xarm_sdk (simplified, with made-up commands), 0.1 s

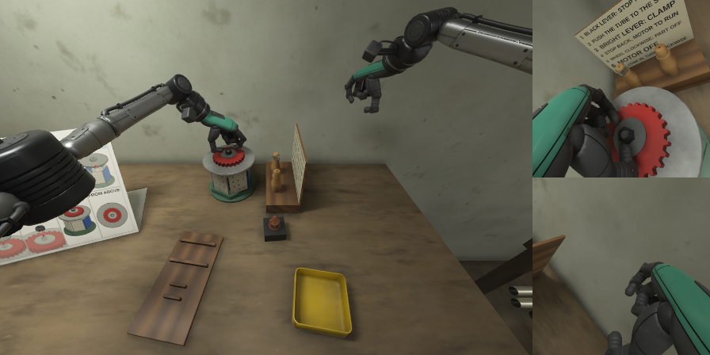R 679 -261 278, 8 -8 -99, 94 34 5, 32, tips 16 14 108, 16 80 109, 6 43 74, -10 40 66, -21 39 59. L 661 119 145, 1 0 -100, -33 94 0, 17, tips 18 -24 106, 17 -70 108, 6 -43 73, -10 -40 64, -22 -39 58. Base. Head 0 36. Camera 124 0 498, 76 0 -65, 0 -100 0
right.set_servo_cartesian([679.0, -261.1, 277.7, 177.3, 5.6, 109.4])
right.set_gripper_position(285)
right.move_thumb(15.7, 14.2, 108.2)
right.move_index(15.5, 79.5, 108.8)
right.move_middle(6.0, 43.3, 73.8)
right.move_ring(-9.8, 40.0, 65.7)
right.move_little(-21.5, 38.9, 59.4)
left.set_servo_cartesian([660.5, 119.2, 144.9, -179.8, 0.4, -160.5])
left.set_gripper_position(153)
left.move_thumb(17.6, -24.3, 106.4)
left.move_index(16.9, -69.8, 107.6)
left.move_middle(6.5, -43.5, 73.1)
left.move_ring(-9.7, -40.1, 64.4)
left.move_little(-21.5, -39.5, 57.9)
base.move(0.0, 0.0, 0.0)
head.move(-0.1, 36.0)

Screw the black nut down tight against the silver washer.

right.set_servo_cartesian([678.6, -261.0, 278.1, 177.3, 5.6, 109.4])
right.set_gripper_position(282)
right.move_thumb(15.6, 14.2, 108.1)
right.move_index(15.5, 79.6, 109.2)
right.move_middle(6.0, 43.3, 73.9)
right.move_ring(-9.8, 40.6, 64.9)
right.move_little(-21.2, 38.8, 58.7)
left.set_servo_cartesian([660.1, 119.7, 159.5, -179.9, 0.4, -160.5])
left.set_gripper_position(154)
left.move_thumb(16.6, -24.2, 106.4)
left.move_index(16.8, -69.9, 107.5)
left.move_middle(6.5, -43.3, 74.4)
left.move_ring(-9.8, -40.1, 64.9)
left.move_little(-21.4, -39.2, 58.9)
base.move(0.1, -0.1, 0.0)
